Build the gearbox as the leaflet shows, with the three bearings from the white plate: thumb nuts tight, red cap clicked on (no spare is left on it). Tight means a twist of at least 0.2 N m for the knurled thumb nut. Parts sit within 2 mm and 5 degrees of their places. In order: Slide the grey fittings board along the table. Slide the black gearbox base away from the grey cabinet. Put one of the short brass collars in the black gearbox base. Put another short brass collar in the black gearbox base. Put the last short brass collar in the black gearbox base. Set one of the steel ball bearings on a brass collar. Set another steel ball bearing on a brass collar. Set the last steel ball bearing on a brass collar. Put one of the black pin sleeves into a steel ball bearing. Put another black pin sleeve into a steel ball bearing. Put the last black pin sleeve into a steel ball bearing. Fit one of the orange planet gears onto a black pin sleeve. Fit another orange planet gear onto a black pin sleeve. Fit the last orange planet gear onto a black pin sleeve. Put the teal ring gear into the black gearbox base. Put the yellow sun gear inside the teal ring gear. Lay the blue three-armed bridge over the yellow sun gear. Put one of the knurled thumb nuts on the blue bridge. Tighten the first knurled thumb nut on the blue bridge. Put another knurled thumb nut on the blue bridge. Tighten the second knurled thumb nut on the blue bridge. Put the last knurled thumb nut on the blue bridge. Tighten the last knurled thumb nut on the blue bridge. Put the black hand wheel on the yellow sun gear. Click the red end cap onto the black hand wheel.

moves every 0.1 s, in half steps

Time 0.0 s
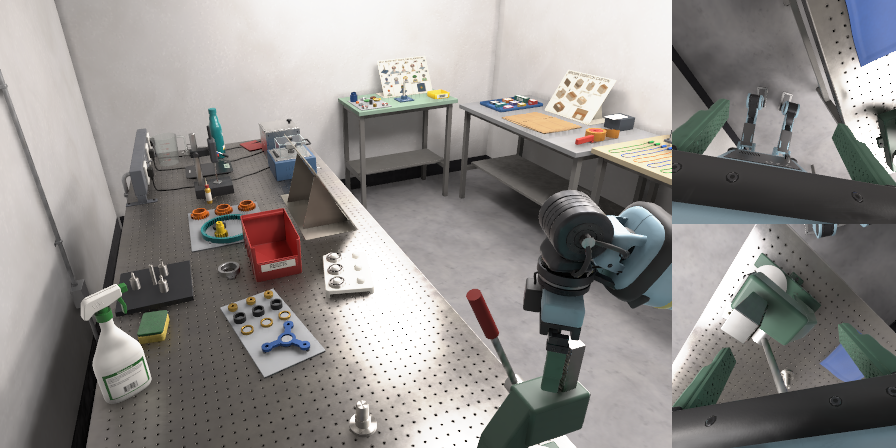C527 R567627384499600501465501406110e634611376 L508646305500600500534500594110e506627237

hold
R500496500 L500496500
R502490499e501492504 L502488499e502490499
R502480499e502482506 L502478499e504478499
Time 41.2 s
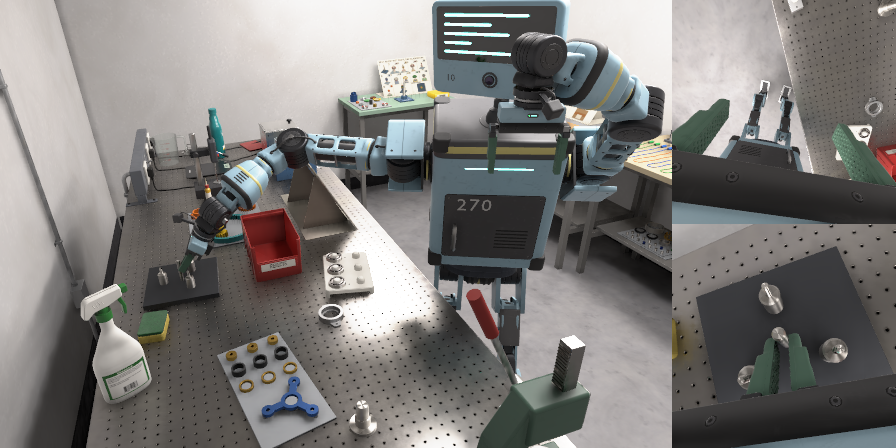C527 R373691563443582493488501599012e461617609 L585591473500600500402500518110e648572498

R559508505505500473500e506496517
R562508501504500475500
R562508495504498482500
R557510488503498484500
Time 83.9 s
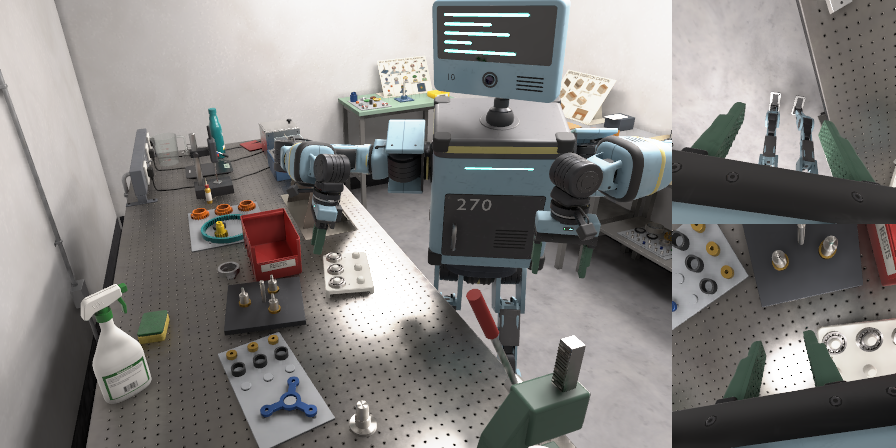C527 R479655523476597490484506598041e458619597 L607648464500600500404500526079e680591486

R577438460498480494500 L535590485500504500500
R570444463498480494500 L533584486
R563452467498482494500e503504418 L530574487500502500500
R561452470498482494500e508478427 L528570488500504500500
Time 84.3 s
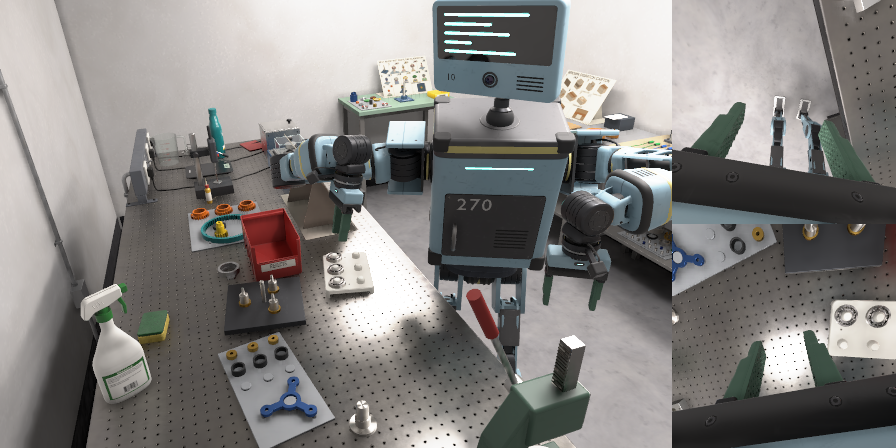C527 R494643515482597485470509595041e458623577 L614666461500600500404500529079e687601484

R566444466498480494500e513462423 L531576487
R573440461500478494500e518452419 L532580489500502500500
R577440460500478494500e526442423 L526564491500502500500
R578438462498480494500e528436435 L516540492
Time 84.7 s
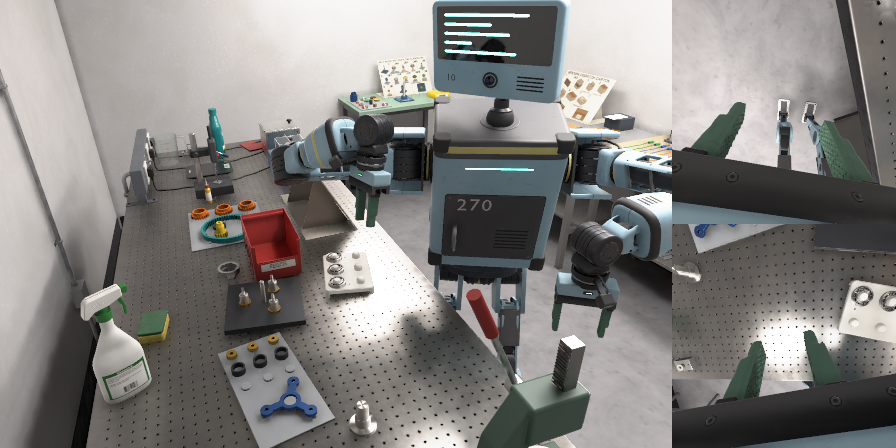C527 R511630507489598482455511589041e462613560 L621681459500600500405500531079e691609483

R576438463497478492500e534428446 L507516495498502501500
R571444466499480492500e534428458 L503508501
R555456474500484494500e529442473
R536472481501490496500e521462482
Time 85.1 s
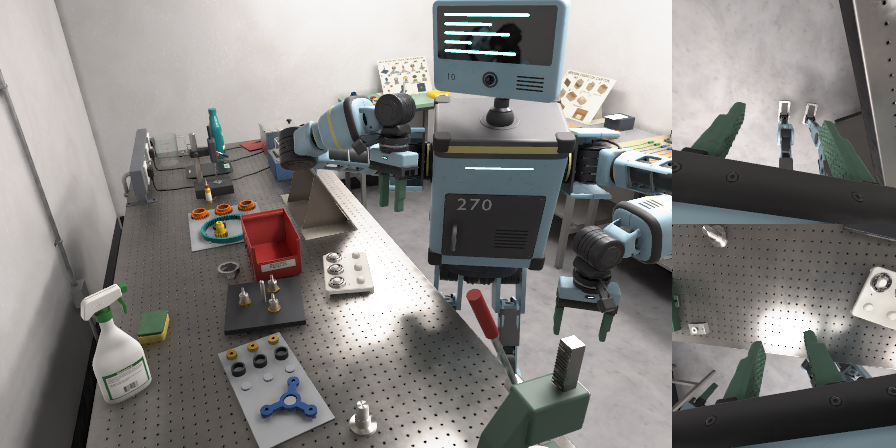C527 R525619501496598481444513582041e469598550 L621682459500600500405500531079e692610483

R516486490499496498500e512480492
hold
hold
hold
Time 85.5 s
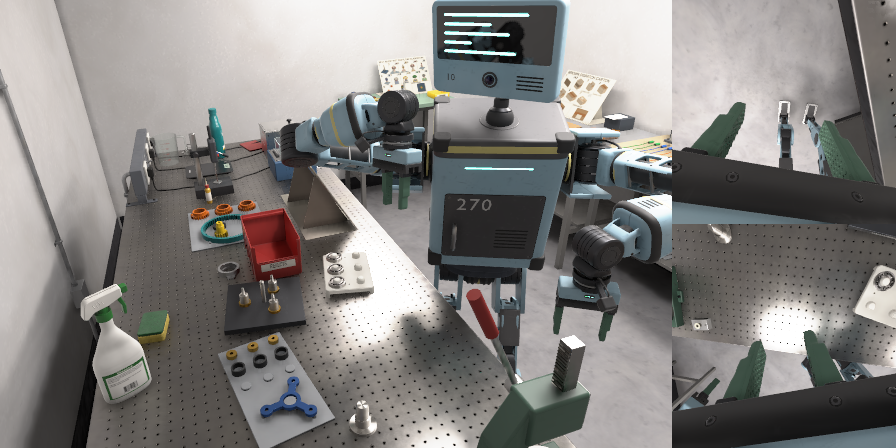C527 R526618500496598481443514581041e470596549 L621682459500600500405500531079e692610483

hold
B500500496
B500501490
B501502484
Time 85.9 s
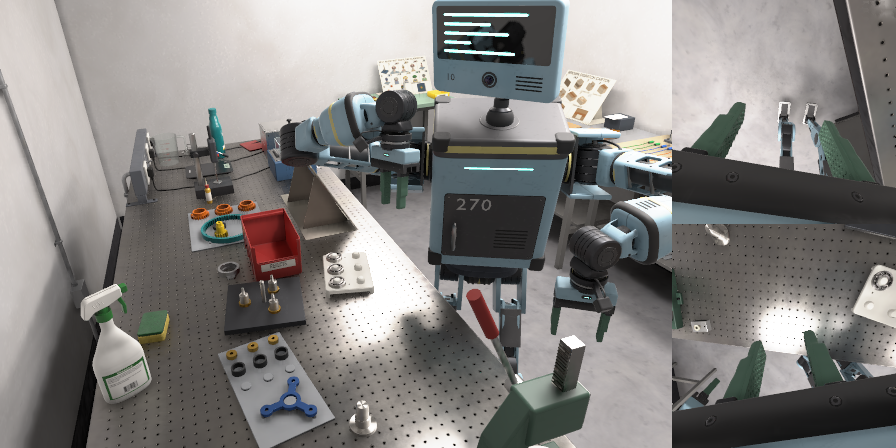C527 R524618502496598481445514582041e470596551 L619682458500600500406500533079e691610482

B501502479
B501502474
R500500500 B501503468
B501503462
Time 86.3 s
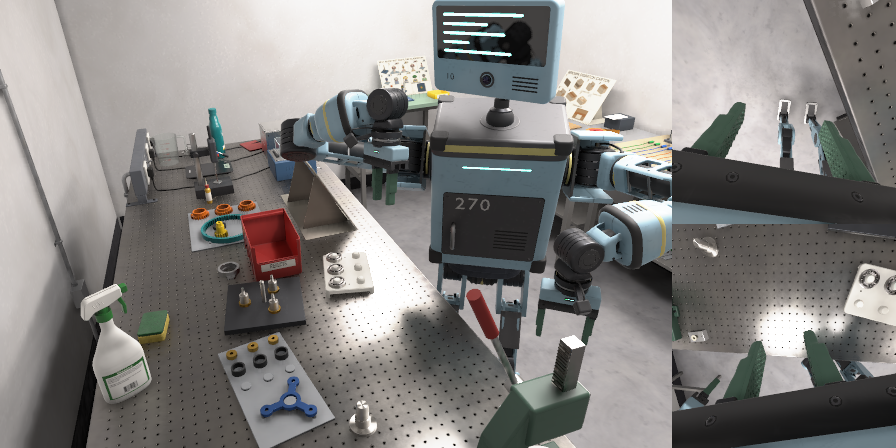C527 R519618508494598481452514587041e469596561 L609682457500600500409500541079e684610475

B501503457
B501504452
B501505447
B502505443
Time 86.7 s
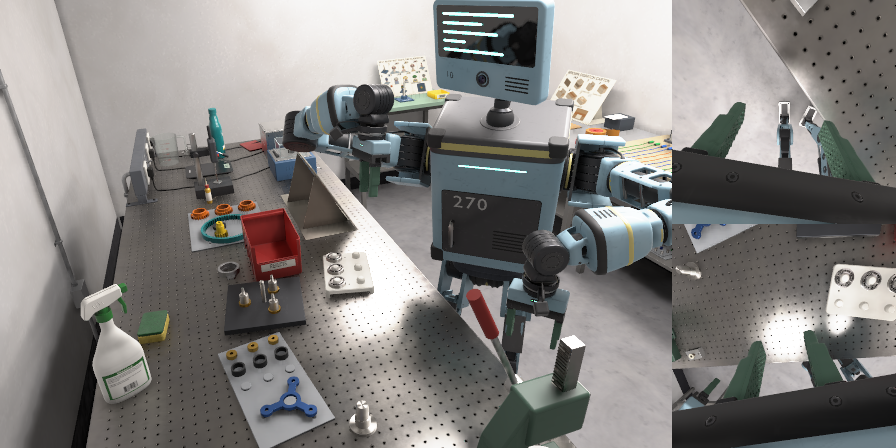C527 R511618521491598482466514593041e469596580 L592682457500600500416500555079e669610464

B502505439
B502506434
B502506431
B502506428
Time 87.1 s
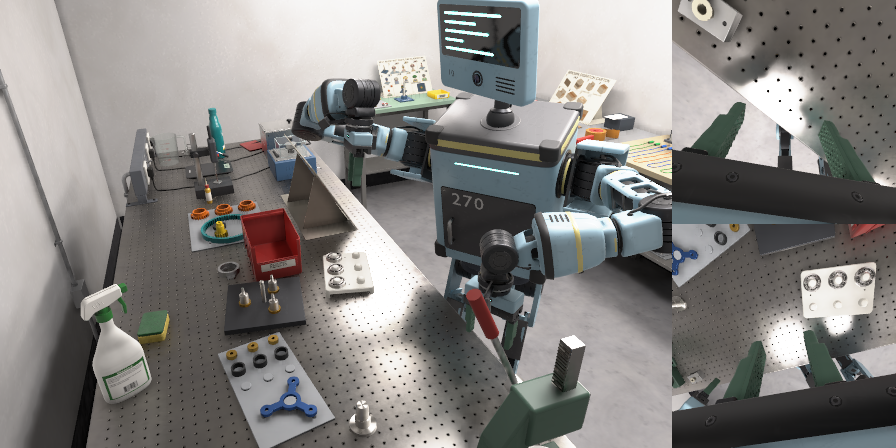C527 R503618540488598484486514598041e475596606 L570682460500600500429500571079e647610452

B503506425
B503507422
B503507420
B502507418
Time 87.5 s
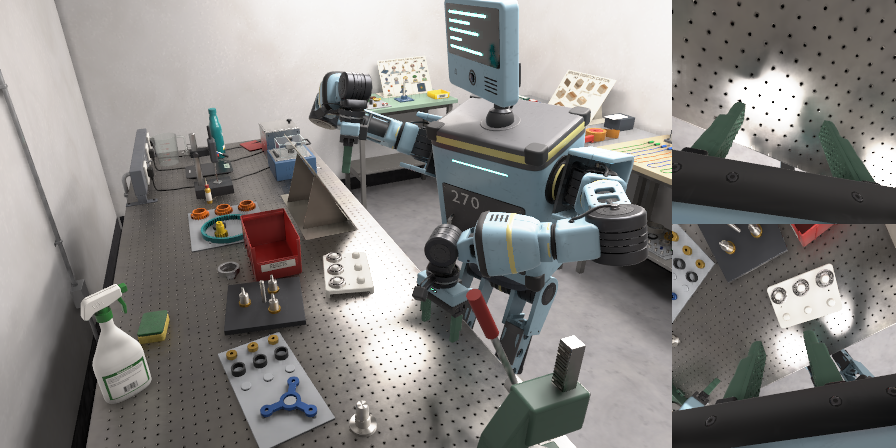C527 R499618563485598488510514599041e487596634 L545682470500600500448500586079e618610443

B502507417
B503507416
B503507416
B503507416
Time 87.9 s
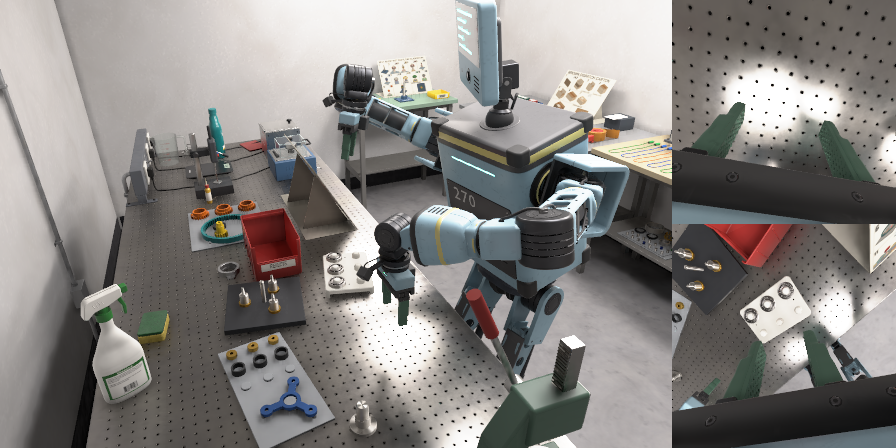C527 R501618589482598492535514593041e508596660 L522682487500600500472500596079e586610442

B503507416
B503507416
B503507417
B502507419
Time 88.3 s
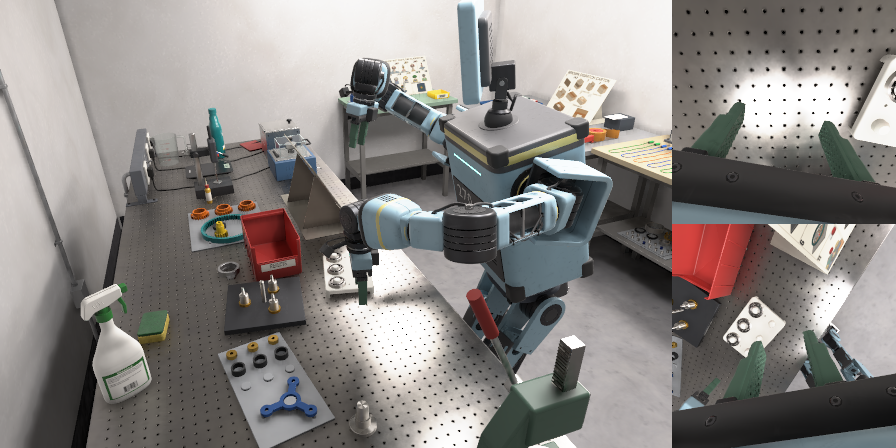C527 R510618613481598497557514581041e534596680 L503682509500600500497500600079e554610449

B502506421
B503506423
B503506425
B502506429
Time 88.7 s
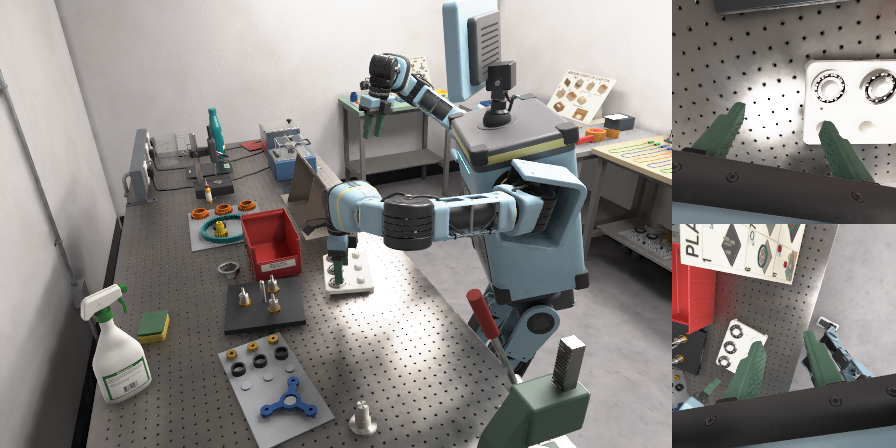C527 R523618632480598501574514565041e562596692 L492682533500600500521500598079e528610463

B502506432
B502506436
B502505440
B501505444
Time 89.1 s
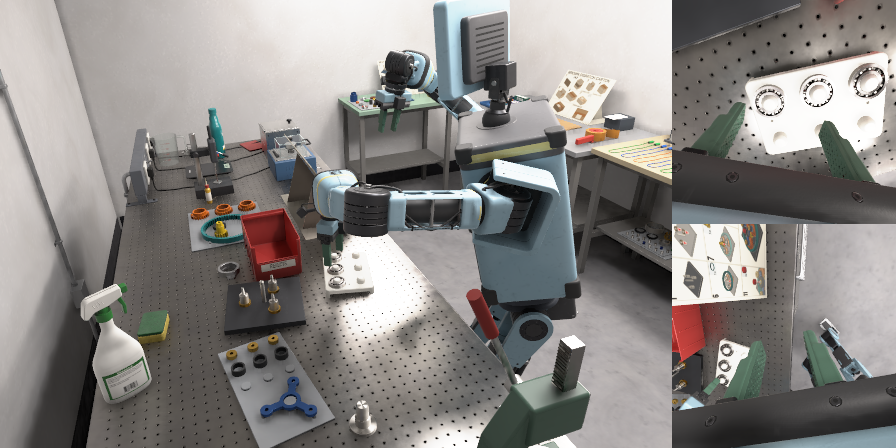C527 R537618645481598505585514550041e588596697 L488682554500600500539500592079e508610479

B501504449
B501504454
B502504459
B501503464
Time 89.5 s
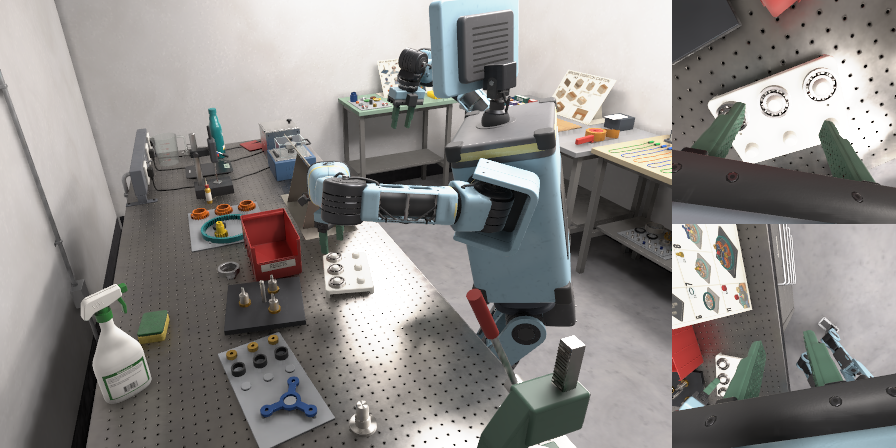C527 R548618653482598508592514538041e606596697 L487682569500600500551500586079e496610493

B501502469
B501502475
B501502481
B500501487
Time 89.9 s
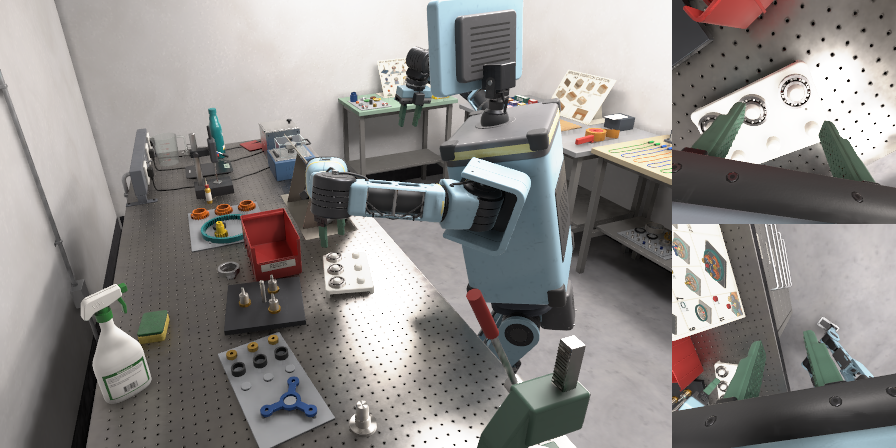C527 R554618656483598509594514531041e617596696 L487682577500600500557500582079e491610501

B500501492
hold
hold
hold
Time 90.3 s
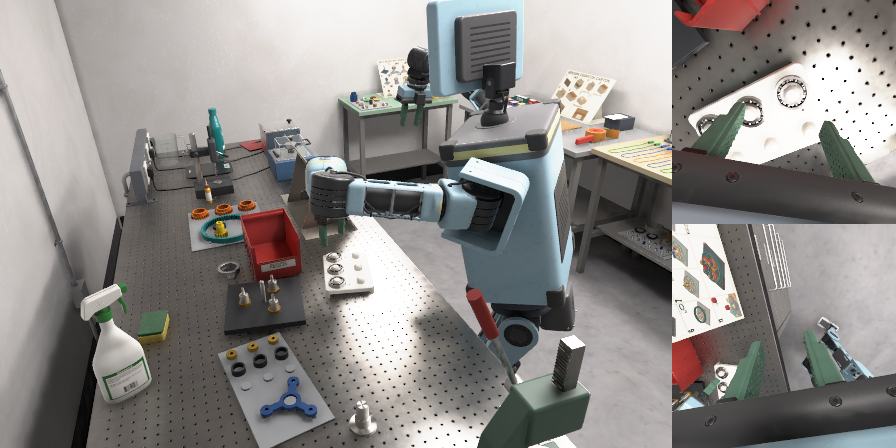C527 R555618657483598509594514530041e618596695 L487682578500600500558500581079e490610503

hold
L498516507
L498532513500502500500
L499536515
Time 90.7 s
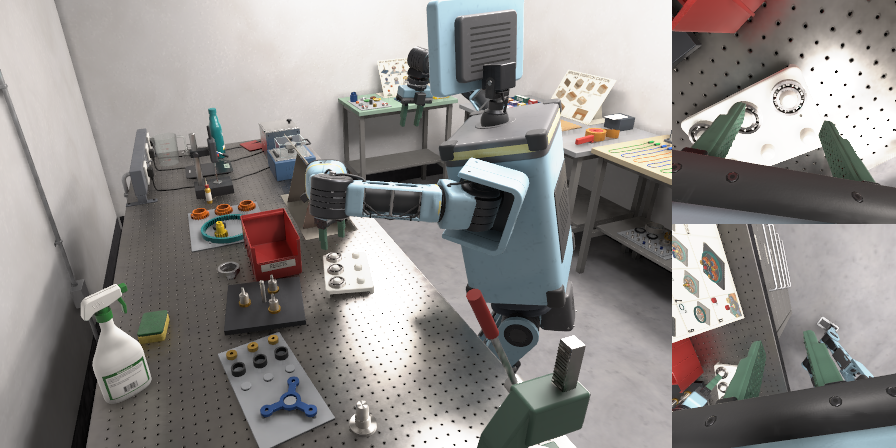C527 R555618657483598509594514530041e618596695 L487686580500600500559500581079e490612505

L498528513500502500500
L498516507
L499504503
hold
hold
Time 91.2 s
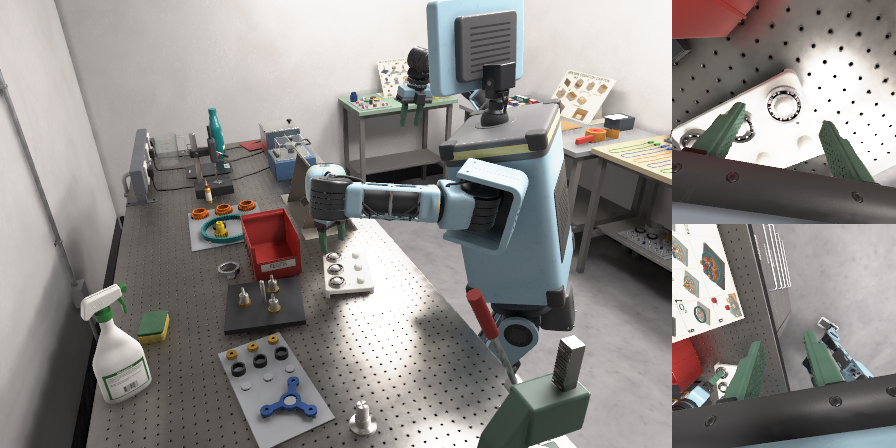C527 R555618657483598509594514530041e618596695 L487689581500600500559500581079e489614507

L502518499502500499488
L502536499
L501542497
L500536500
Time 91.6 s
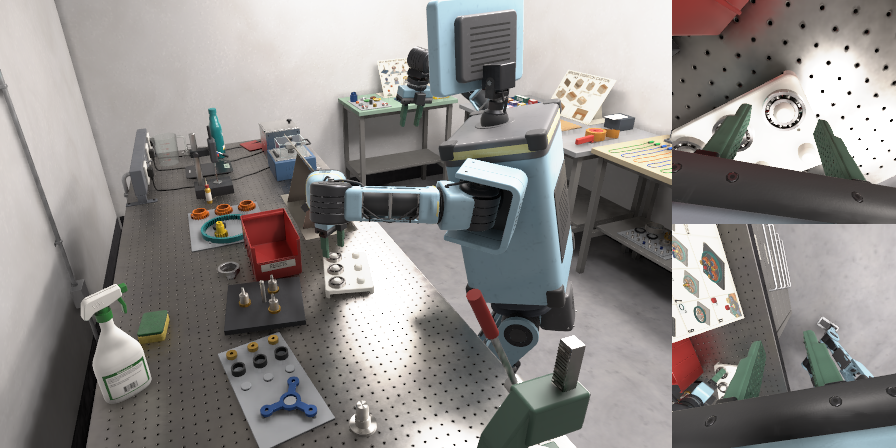C527 R555618657483598509594514530041e618596695 L487695581500600500559500581067e489618507

L500530500
L500524500
L500514500
L500506500
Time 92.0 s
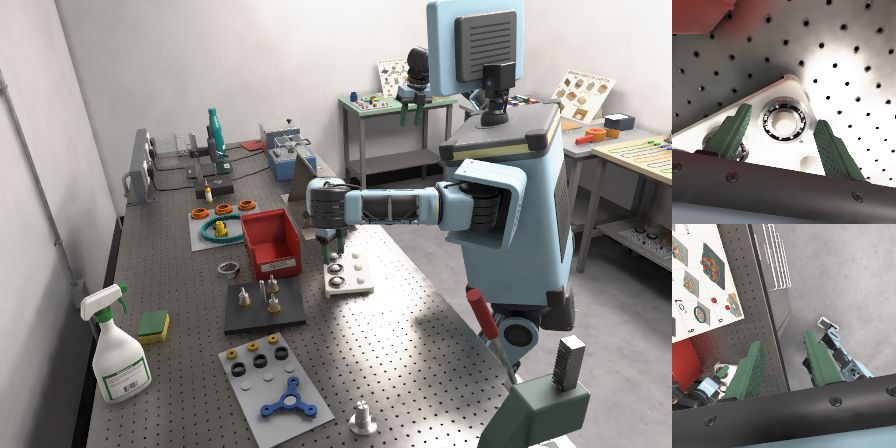C527 R555618657483598509594514530041e618596695 L487701581500600500559500581067e489620508

hold
L500500500
L500500500500500500473
hold
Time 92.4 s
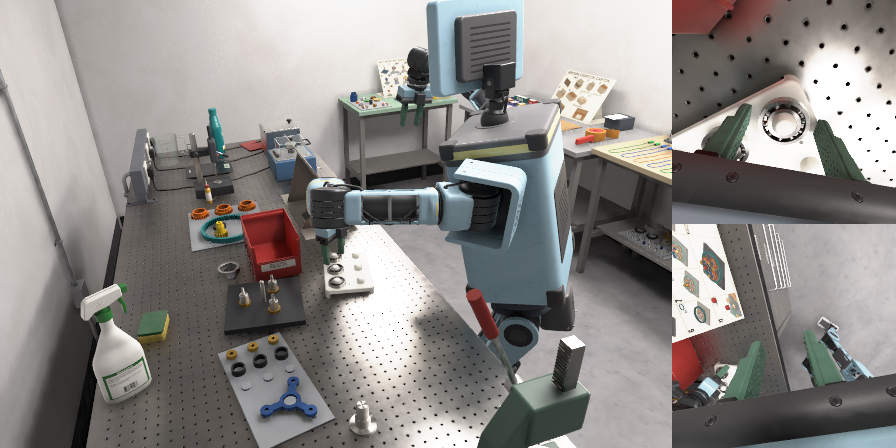C527 R555618657483598509594514530041e618596695 L487701581500600500559500581063e489621508

hold
hold
L500498500
L500492500
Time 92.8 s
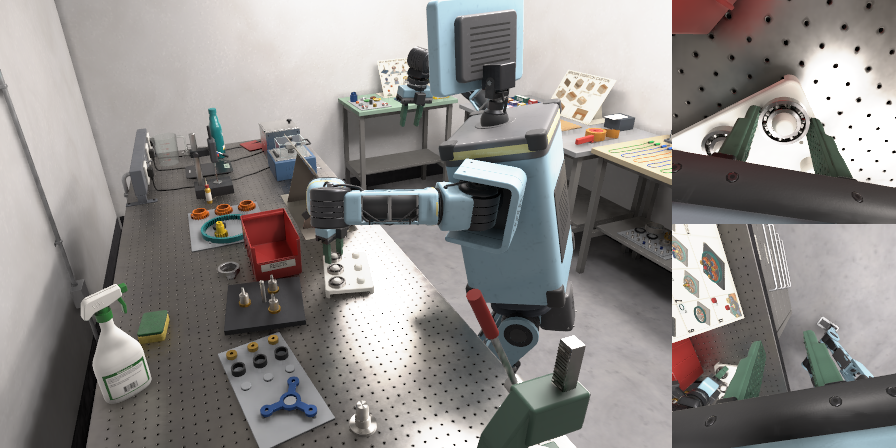C527 R555618657483598509594514530041e618596695 L487701581500600500559500581050e489620508

L500480500
L499460496
L493442487500498500500e503464484
L481444458498490501500
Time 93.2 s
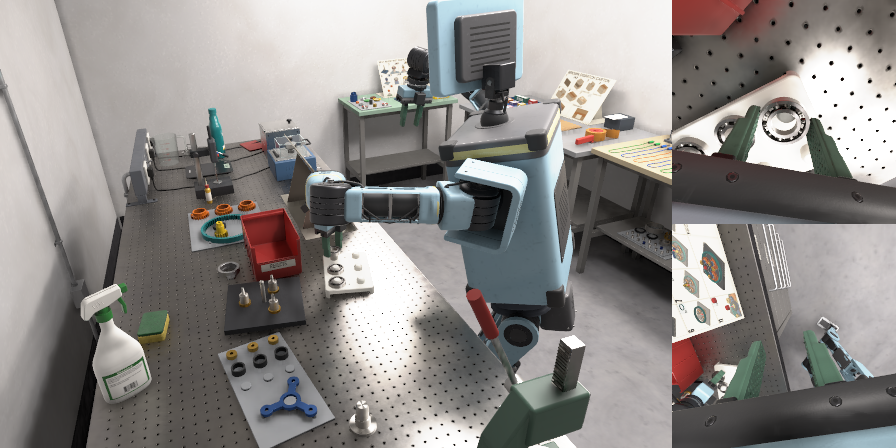C527 R555618657483598509594514530041e618596695 L486693580500600500559500581050e489616505

L465456425498482501500
L454470406500478500500
L445474405500476500500
L439478411498476501500
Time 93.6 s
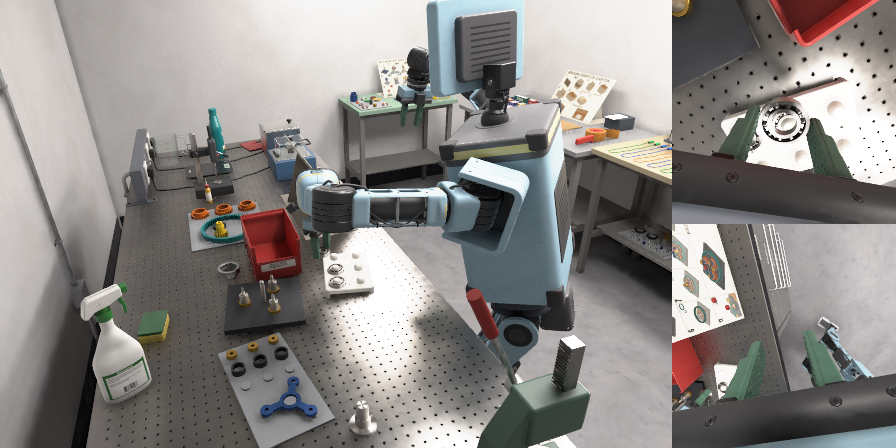C527 R555618656483598509594514530041e619596695 L477685561500600500545500589050e492613487

L433478418498478501500e517492439
L426474422498478501500e516492450
L419474427500476500500e513496464
L412474436500476500500e509494482
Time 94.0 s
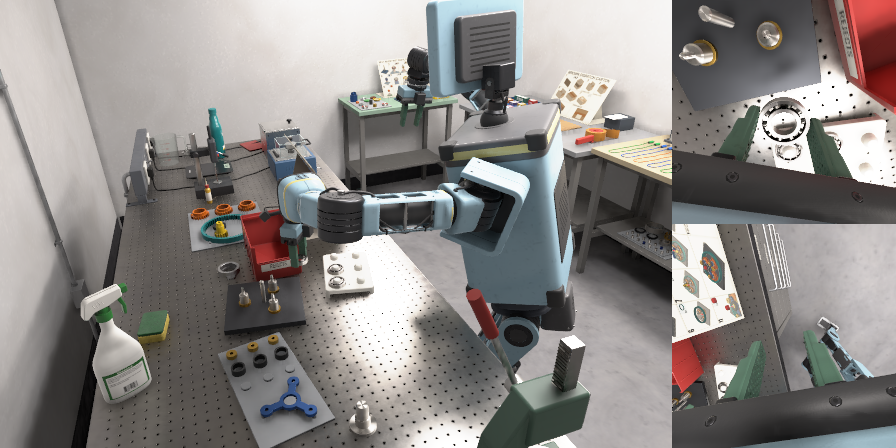C527 R555618657483598509594514530041e618596695 L461679544500600500529500596050e495612476

L410478443498476501500
L405482453498476501500
L401496461498478501500
L400516470498478501500
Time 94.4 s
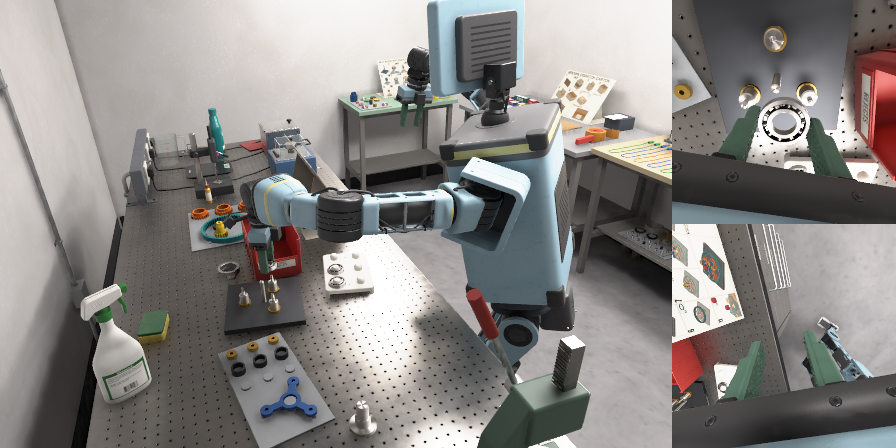C527 R555618657483598509594514530041e619596695 L440676533500600499512501599050e494612479

L405534476499478503500
L431542484499482503500
L459538493499490503500
L480522498
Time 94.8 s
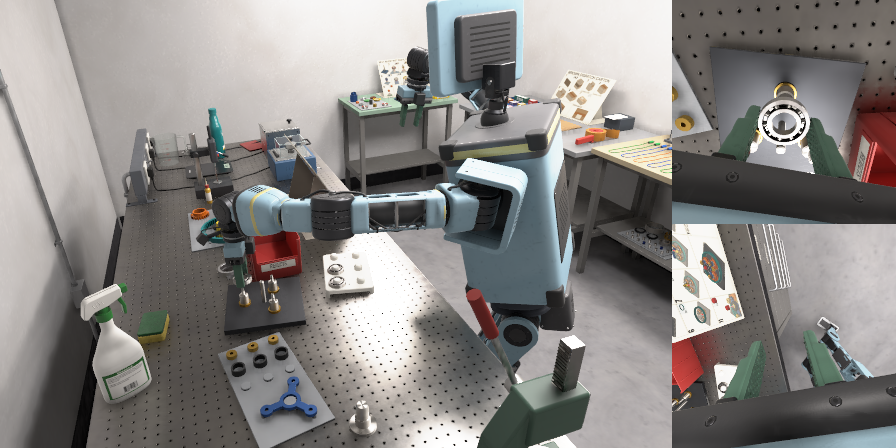C527 R555618657483598509594514530041e618596695 L425684528500600498498502600050e491618490

hold
hold
hold
L500518500502500499500
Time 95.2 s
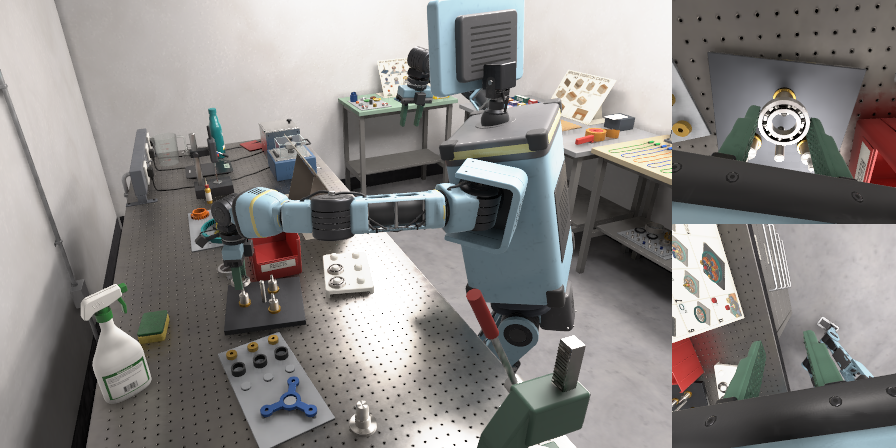C527 R555618657483598509594514530041e619596695 L424685529499600498499502600050e490618491

L502534499
L502538499503500501500
L500530500
L502528499
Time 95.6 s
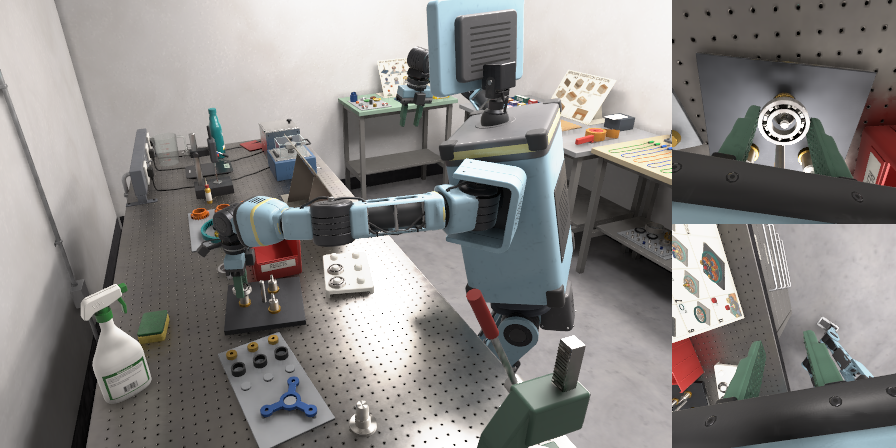C527 R555618657483598509594514530041e619596695 L424692528499600500498500600050e490622491

L503526501
L501526502
L499528498
L500524500
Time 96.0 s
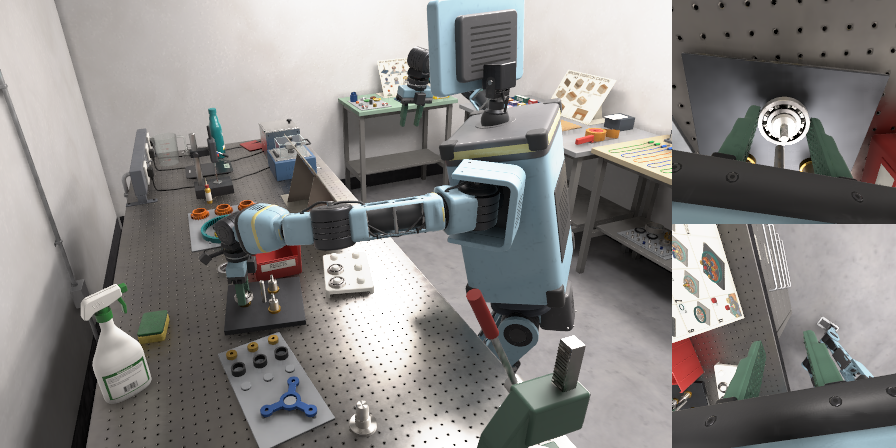C527 R555618657483598509594514530041e619596695 L424698529499600500499500600050e490625492

L500522500
L500514500
hold
hold
L500500500
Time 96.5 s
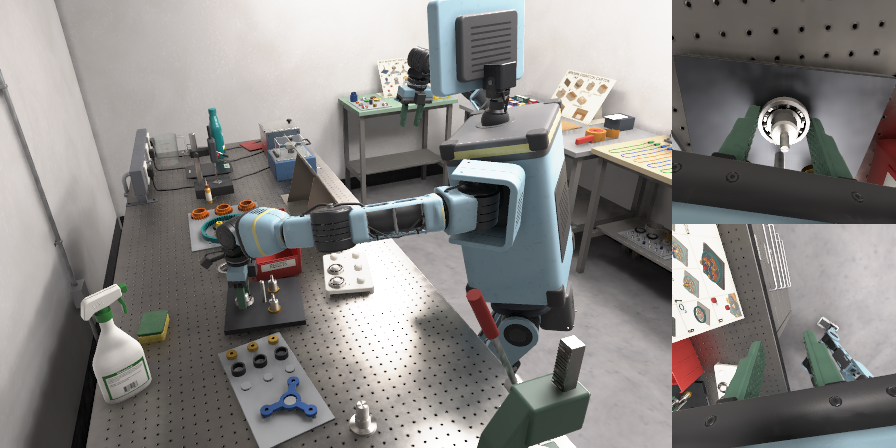C527 R555618657483598509594514530041e619596695 L424700529499600500498500600050e490626492

hold
hold
hold
L500500500500500500510
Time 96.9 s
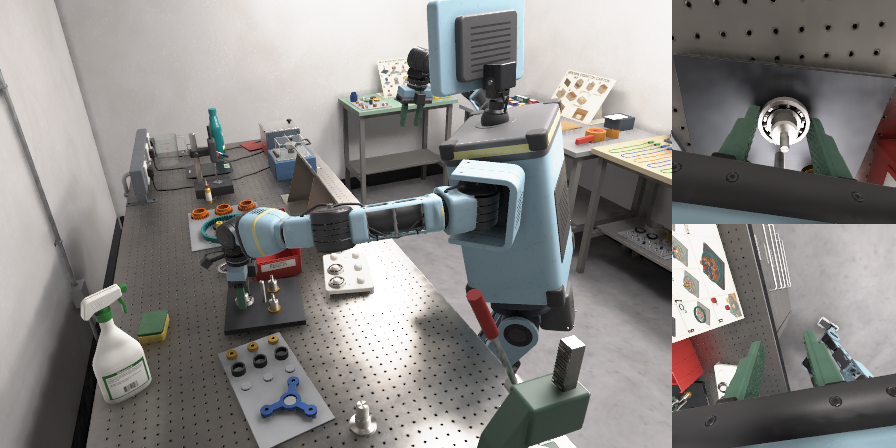C527 R555618657483598509594514530041e619596695 L424700529499600500499500600051e490626492

L500500500500500500509
hold
hold
hold
L503482501
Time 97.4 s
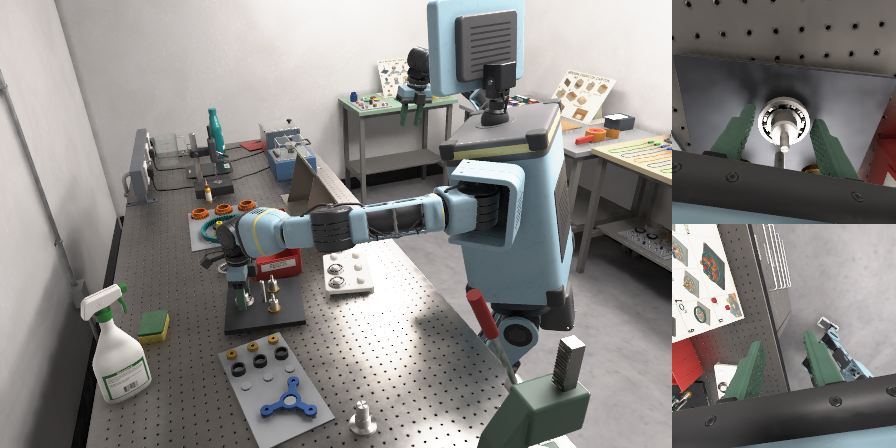C527 R555618657483598509594514530041e619596695 L425700529499600500499500600059e490626492

L508460504500500500520
L521440512500508500500
L539428520500518500500
L555428529500522500500
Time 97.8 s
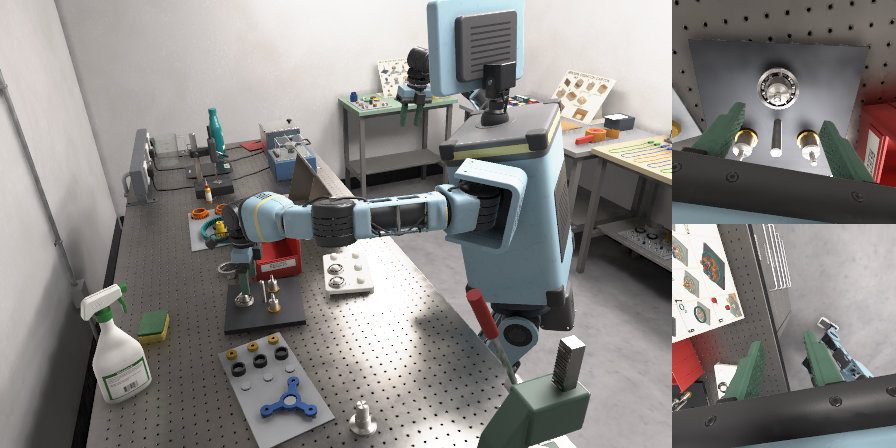C527 R555618657483598509594514530041e619596695 L431686532498600500507500600079e491620486

L565438534499524498500
L575460539499524498500
L582480545500524500500
L584502547499524498500e506488487
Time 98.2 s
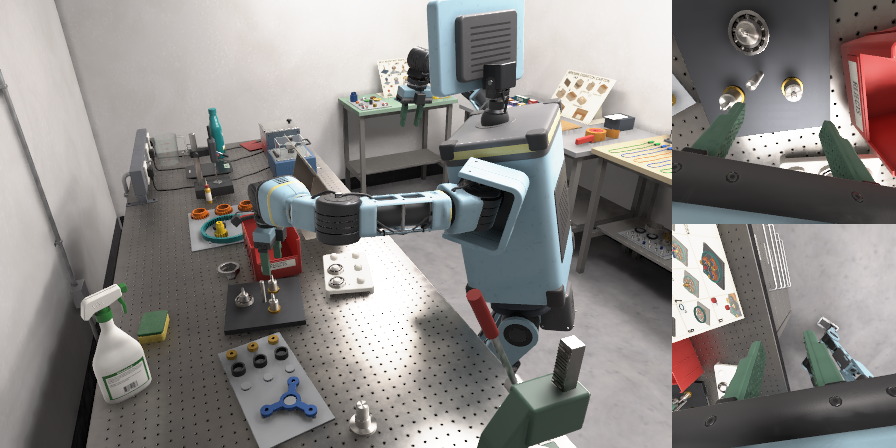C527 R555618657483598509594514530041e619596695 L448679541498600500525500597079e494614480

L584516547501522497500
L584526547501522497500
L584528547499522498500
L584526547499522498500
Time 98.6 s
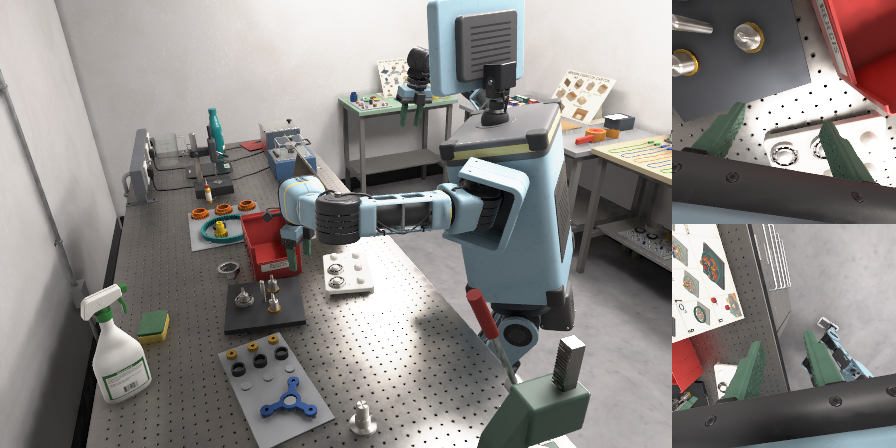C527 R555618657483598509594514530041e619596695 L466684551499600500541500591079e493614480

L584526547500524500500
L584526545500522500500e492502526
L580526542499522498500e492500532
L565520534501518497500
